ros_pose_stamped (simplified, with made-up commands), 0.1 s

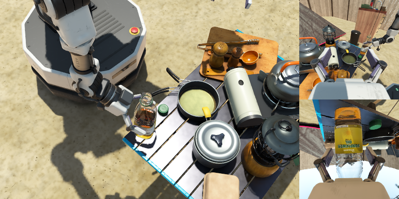R 620 -197 502, 71 41 -57, -50 87 0, 90. L 569 186 692, 59 -80 -7, -80 -60 10, 96. Camera 923 -522 1395, -34 36 -87, 69 73 4
right_pose: {position: {x: 0.6205, y: -0.1965, z: 0.5021}, orientation: {x: -0.229, y: 0.857, z: 0.121, w: 0.445}}
right_gripper: {position: 0.0897}
left_pose: {position: {x: 0.5694, y: 0.1857, z: 0.6917}, orientation: {x: 0.669, y: -0.297, z: 0.593, w: 0.336}}
left_gripper: {position: 0.0960}

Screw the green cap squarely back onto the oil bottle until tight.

left_pose: {position: {x: 0.5696, y: 0.1855, z: 0.6916}, orientation: {x: 0.669, y: -0.298, z: 0.593, w: 0.335}}
